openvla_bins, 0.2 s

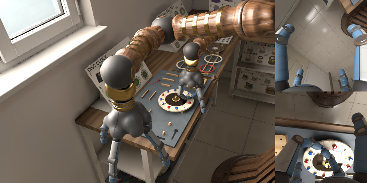R 288 34 1297, 11 80 59, -93 30 -23, 7, tips 0 -13 163, 120 0 176, 0 13 163, -119 0 176. L -14 179 739, 11 80 59, 48 -56 67, 195, tips 0 110 179, 110 0 179, 0 -110 179, -110 0 179. Camera 867, -11 -80 -59

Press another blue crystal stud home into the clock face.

128 125 126 128 128 128 15 128 126 128 128 128 128 128 130 128 128 128 128 128 128 128 128 128 128 255 128 128 128 128 128 128 128 128 128 128 128 128
